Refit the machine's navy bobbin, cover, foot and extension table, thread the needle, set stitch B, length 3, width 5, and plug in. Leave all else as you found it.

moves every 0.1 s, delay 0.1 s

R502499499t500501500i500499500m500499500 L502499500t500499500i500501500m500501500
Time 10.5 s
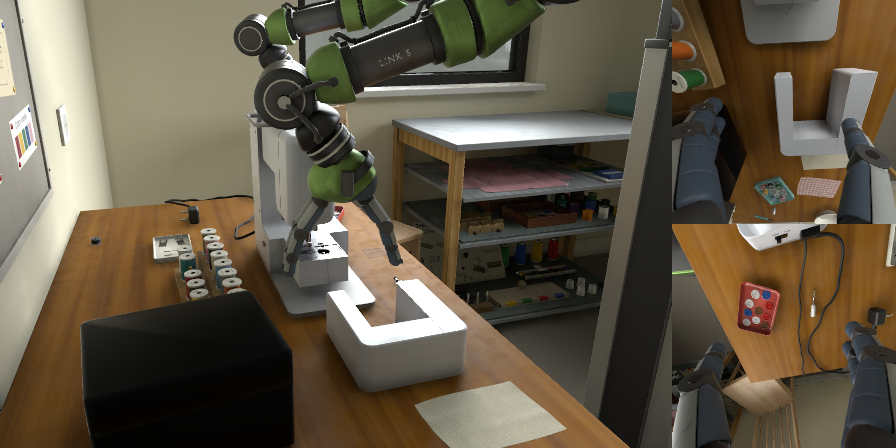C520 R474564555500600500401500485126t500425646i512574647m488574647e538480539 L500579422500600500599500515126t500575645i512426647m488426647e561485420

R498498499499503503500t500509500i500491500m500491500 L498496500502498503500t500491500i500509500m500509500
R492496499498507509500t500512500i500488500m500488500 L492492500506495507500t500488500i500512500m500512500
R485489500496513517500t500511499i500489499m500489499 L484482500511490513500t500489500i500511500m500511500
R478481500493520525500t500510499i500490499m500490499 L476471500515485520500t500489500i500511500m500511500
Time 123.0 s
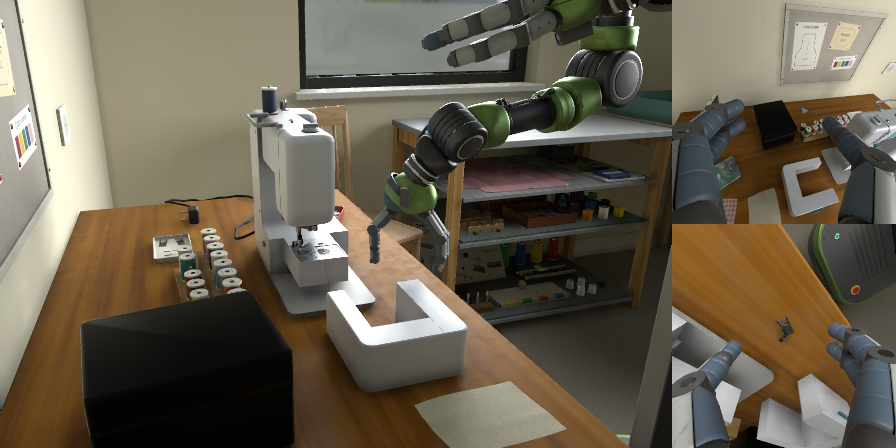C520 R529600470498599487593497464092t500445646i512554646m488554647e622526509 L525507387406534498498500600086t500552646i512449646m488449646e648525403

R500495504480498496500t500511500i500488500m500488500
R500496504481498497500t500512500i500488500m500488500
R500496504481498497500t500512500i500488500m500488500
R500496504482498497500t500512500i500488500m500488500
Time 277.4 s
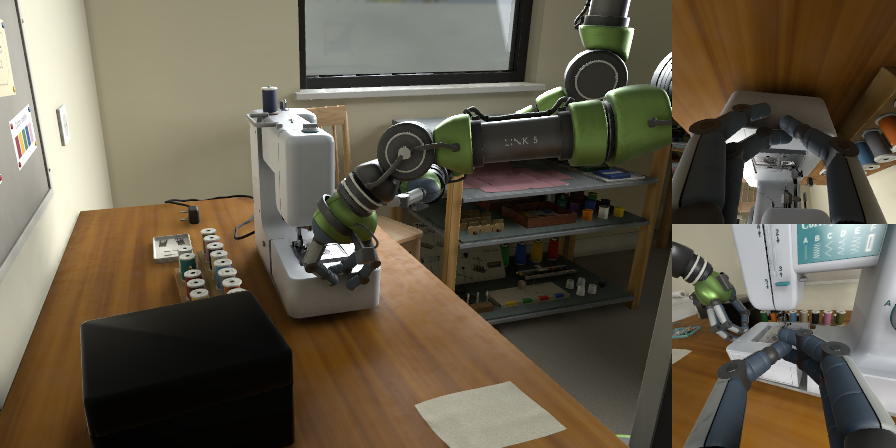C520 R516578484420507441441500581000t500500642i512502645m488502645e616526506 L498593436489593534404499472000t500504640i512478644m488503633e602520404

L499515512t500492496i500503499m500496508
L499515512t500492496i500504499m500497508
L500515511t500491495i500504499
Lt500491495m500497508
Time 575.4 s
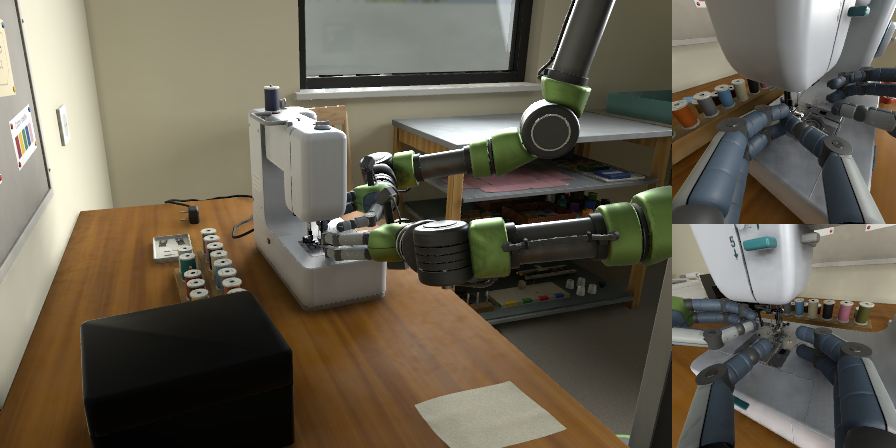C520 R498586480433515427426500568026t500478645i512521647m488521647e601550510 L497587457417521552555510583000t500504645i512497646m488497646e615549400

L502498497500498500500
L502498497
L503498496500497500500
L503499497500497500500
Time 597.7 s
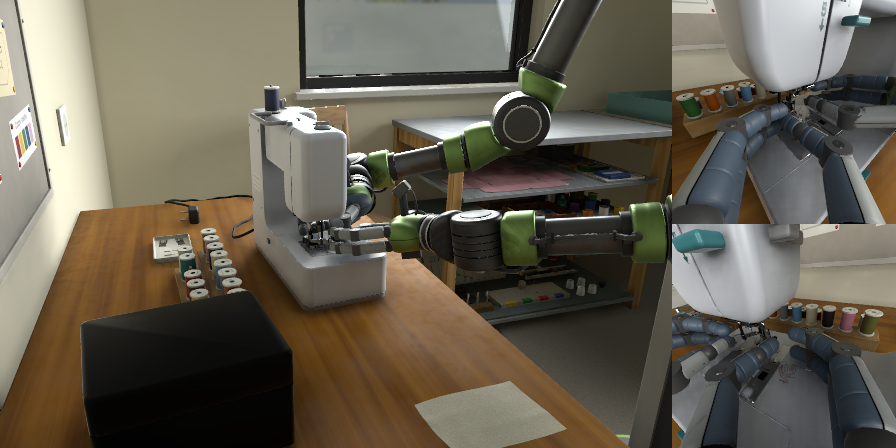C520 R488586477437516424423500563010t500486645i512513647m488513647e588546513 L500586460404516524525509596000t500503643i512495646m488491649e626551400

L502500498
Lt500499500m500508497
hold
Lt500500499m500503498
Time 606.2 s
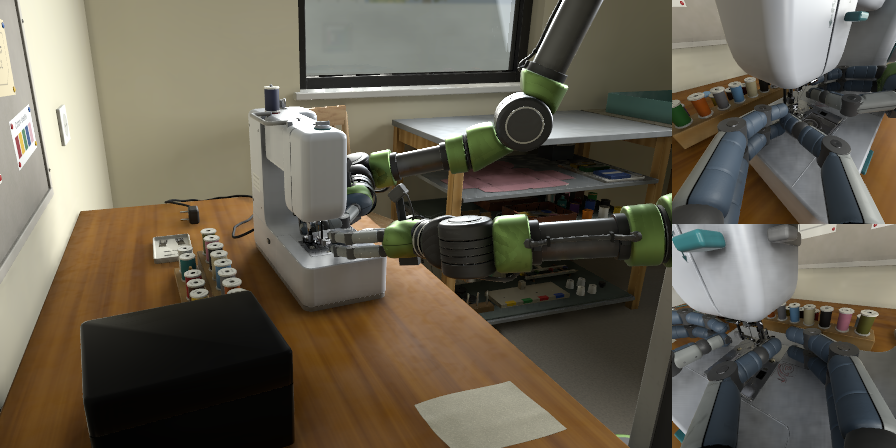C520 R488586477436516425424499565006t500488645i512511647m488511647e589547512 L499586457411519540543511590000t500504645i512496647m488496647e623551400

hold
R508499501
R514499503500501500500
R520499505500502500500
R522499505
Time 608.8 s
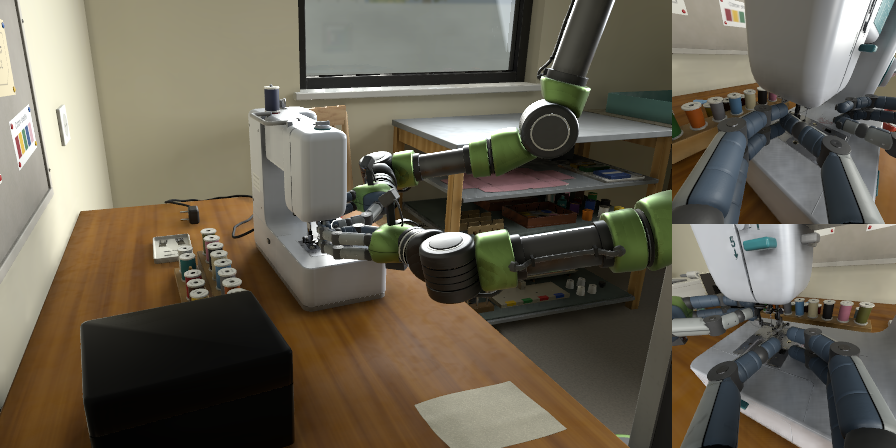C520 R498586480434516427426499567007t500487646i512512647m488512647e601550511 L495583455412508547548501588000t500504645i512496647m488496647e615549400

hold
L499500500t500497498i500504498m500504498
Lt500499500i500501499m500501499
hold
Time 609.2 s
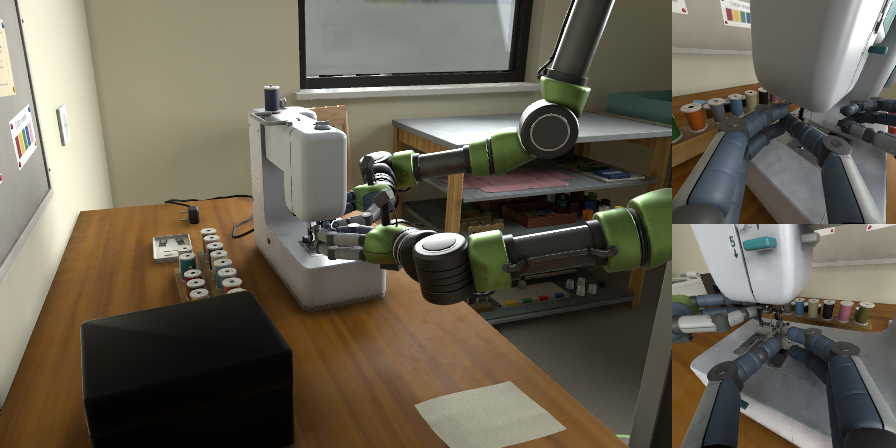C520 R498586480434516427426499567007t500487646i512512647m488512647e601550511 L493584455412508547548500588000t500503644i512496646m488496646e614549400

L501499500i500502500m500502500
hold
Lt500500499i500502500m500502500
Lt500501500i500501499m500501499
hold
Lt500499500i500501499m500501499
L503499501i500502499m500502499
L504499502499499500500
L505499503
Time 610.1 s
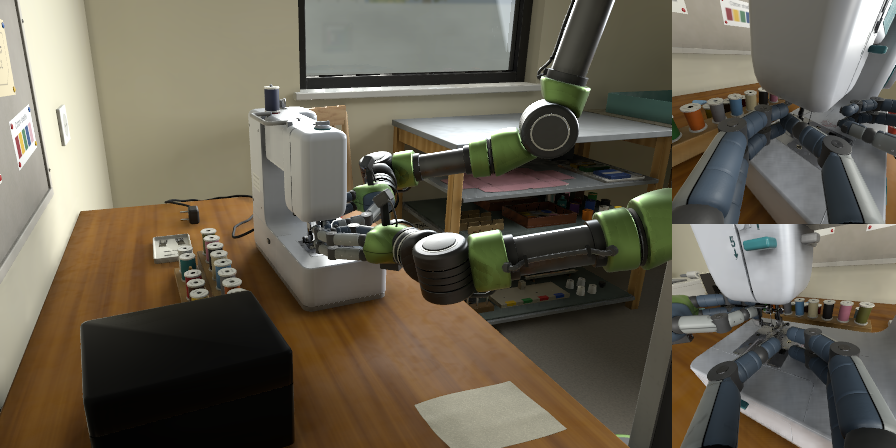C520 R498586480434516427426499567007t500487646i512512647m488512647e601550511 L493584455412508547548500588000t500504645i512496647m488496647e614549400

L505499503
L505499503500500500500
L505499503
L505499503t500494498i500505498m500506498
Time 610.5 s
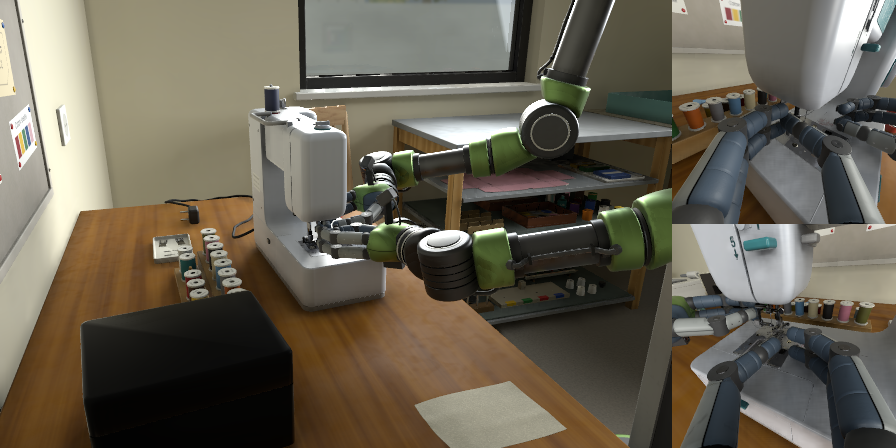C520 R498586480434516427426499567007t500487646i512512647m488512647e601550511 L494584456412509547547500588000t500504645i512496647m488496647e615549400

Lt500495498i500504498
L504499502t500499499i500502499m500502499
L504499502i500501500m500501500
Li500502499m500502499
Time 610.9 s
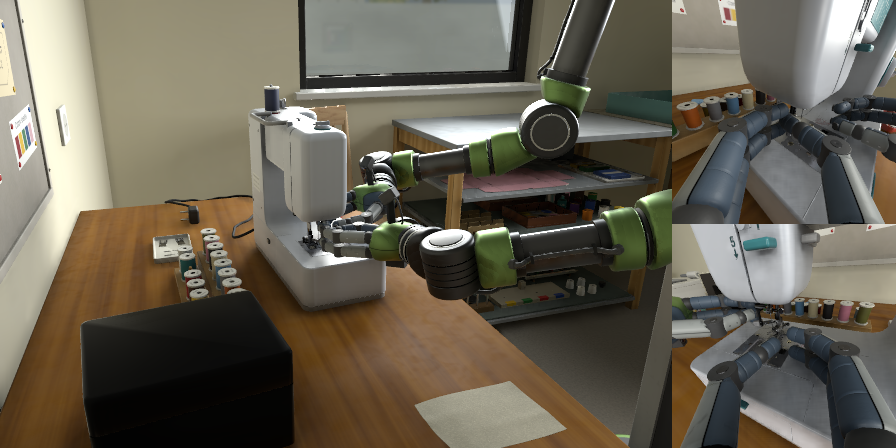C520 R498586480434516427426499567007t500487646i512512647m488512647e601550511 L495583457412509547547500588000t500504645i512496646m488497647e616549400

hold
Lt500499500i500502499m500502499
hold
hold
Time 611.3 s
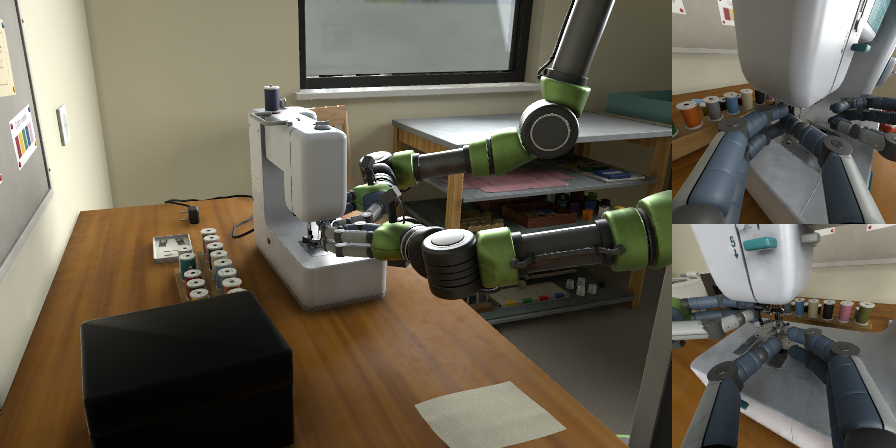C520 R498586480434516427426499567007t500487646i512512647m488512647e601550511 L496583457412509547547500588000t500504645i512496646m488496647e617550400

L501500500
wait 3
R496500498 L502499498500498500500
R491500496499499500500 L504499497500496499500
R487499495499498500500 L509500499499493498500
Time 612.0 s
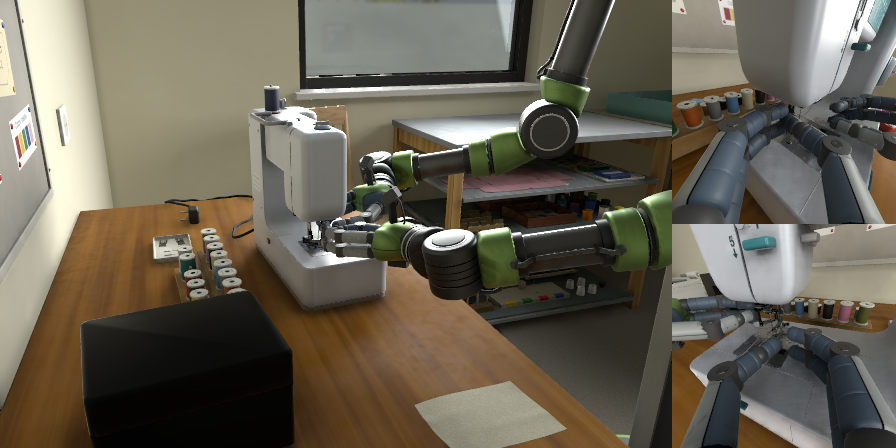C520 R497586480434516427426499567007t500487646i512512647m488512647e601550511 L496584457412509546546500589000t500504645i512496647m488496647e617550400

R486499495 L512500502497490497500
R485499495500497499500 L513502507495487497500
R485499494 L512503511493485497500
R484499494500497500500 L508505511493487498500t500499500
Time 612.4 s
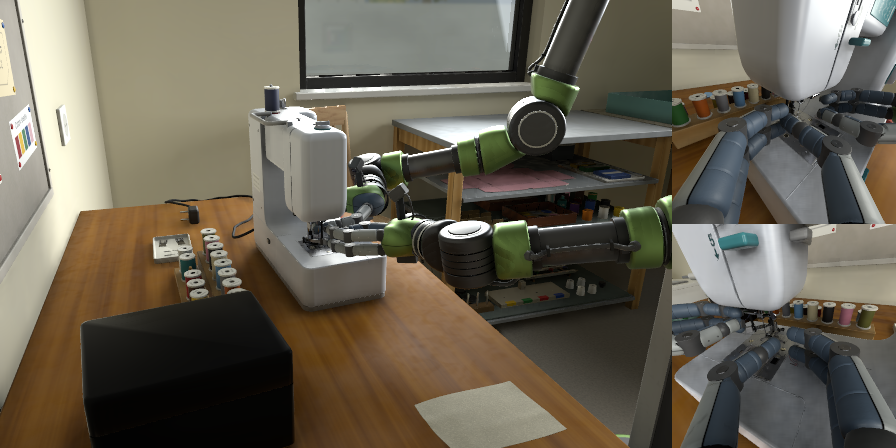C520 R492586478435515425424500565007t500487646i512512647m488512647e595548512 L499584458408513536537502593000t500504645i512496647m488496647e623551400

R486499495 L504504509494490500500
R489499496500498500500 L502503505
L501502503498497501500i500501500
hold
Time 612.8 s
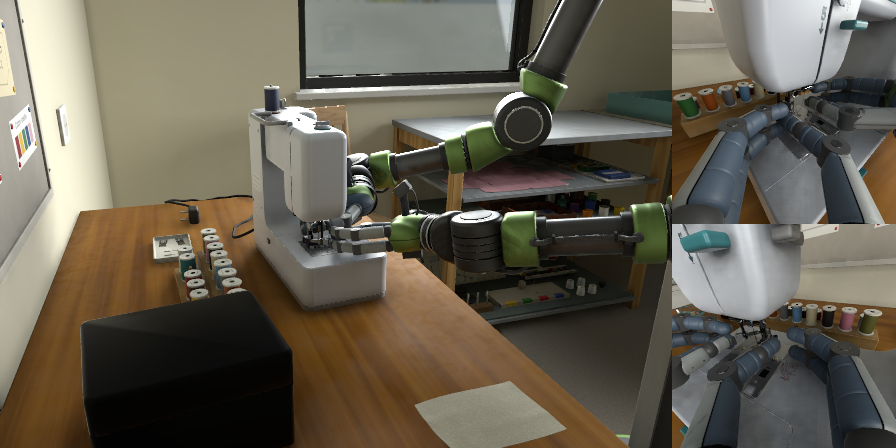C520 R488586477437515424423500563007t500487646i512512647m488512647e588547513 L500586460404516525527508596000t500504645i512496647m488496647e626551400

Lt500500499m500501500
hold
Lm500501499
R501499500 Lt500498500i500502499m500502499
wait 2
Lt500499499i500501499m500501499
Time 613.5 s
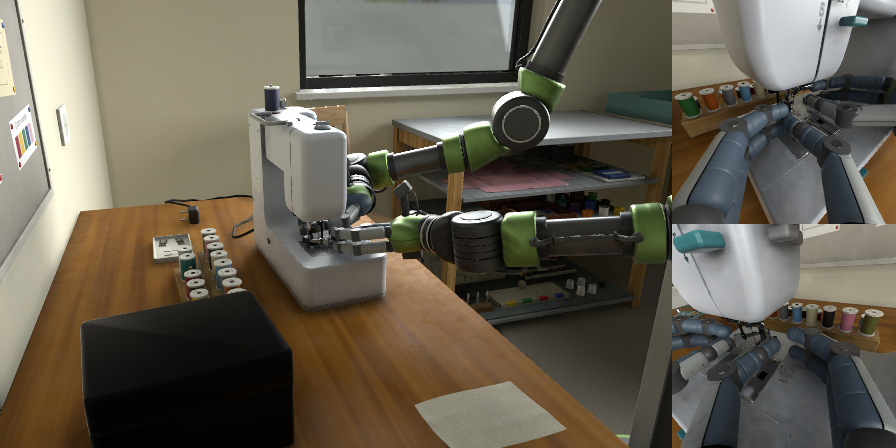C520 R488586477438515423422501563007t500487646i512512647m488512647e587546513 L500586461404515524526508596000t500504645i512496647m488496647e626551400

Lt500500499
hold
Lt500498499i500502499m500502499
L502497498t500497499i500503499m500503499
L503495497
L504494496
L504493496i500502499m500502499
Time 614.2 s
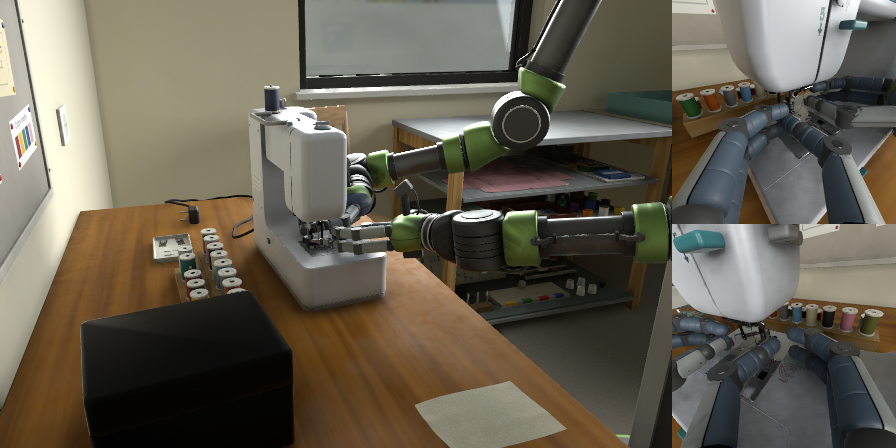C520 R488586477438515423422501563007t500487646i512512647m488512647e587546513 L500585460404515524526508596000t500504645i512496646m488496646e627551400

hold
hold
hold
hold
hold
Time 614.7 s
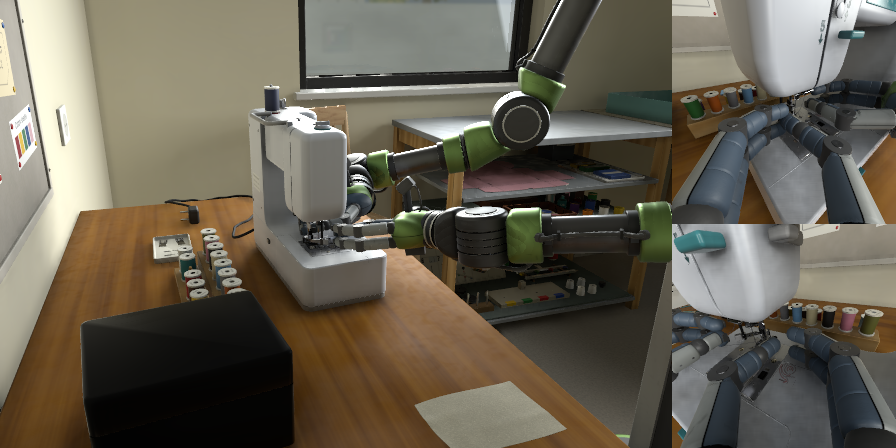C520 R488586477438515423422500563007t500487646i512512647m488512647e587546513 L501584459404515524526508596000t500504645i512496646m488496646e628551399

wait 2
R508499506500502500500 L501500504499498499500
R515498513501504500500 L502501509499496499500
R518498517501505500500 L502501514499494500500
R516498518500505501500 L502501515500494500500
R513498517500505501500 L502501512500495500500t500501500i500500499m500500499
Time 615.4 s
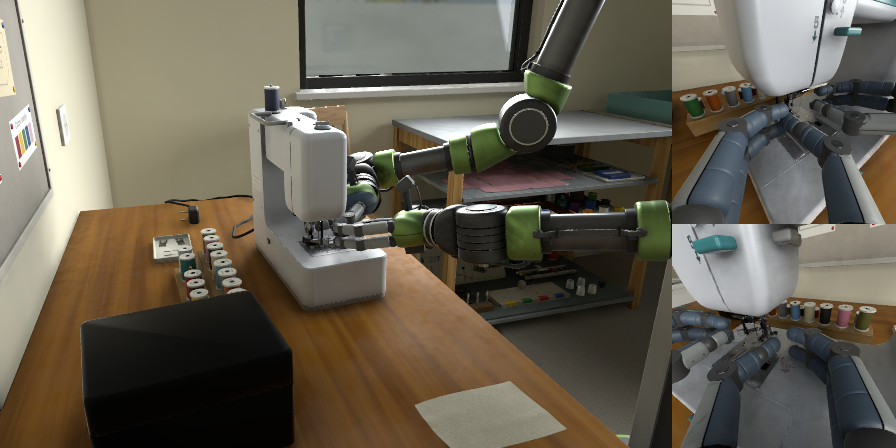C520 R491586480435516425424500565007t500487646i512512647m488512647e592548512 L501585461404516521523509597000t500504645i512496646m488496646e628551400

R511499516500505500500 Lt500503501i500497500m500497500
R508499511 L502499503t500510501i500491500m500491500
R505499506500502500500
R503499503
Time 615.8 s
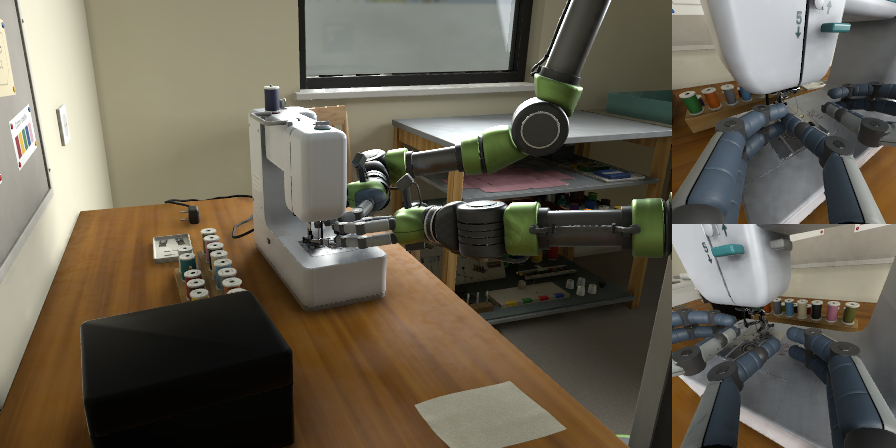C520 R494586485432516429428500569007t500487646i512512647m488512647e598549512 L501585464403516517519509598000t500508645i512493646m488493646e627551401

hold
hold
Lt500503500i500497500m500497500
hold
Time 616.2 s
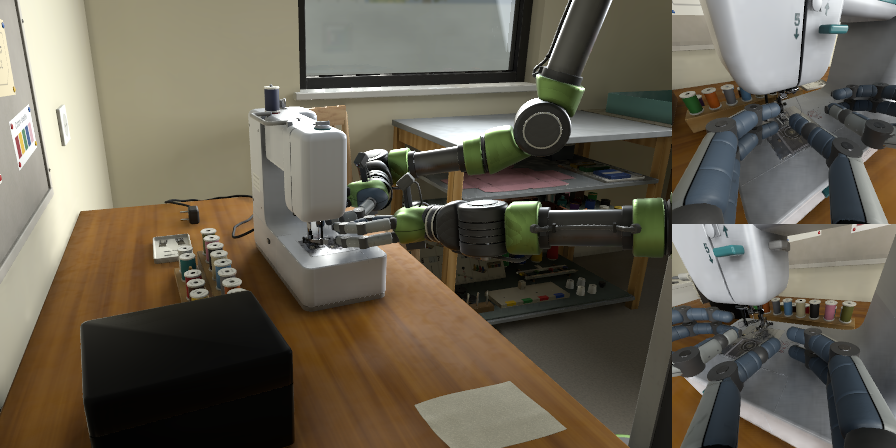C520 R495586486431516429428500570007t500487646i512512647m488512647e598549512 L502585465403516517519509598010t500514646i512487646m488487646e627551401

L502499500
hold
R502499500 Lt500503500i500496500m500496500
Lt500503500
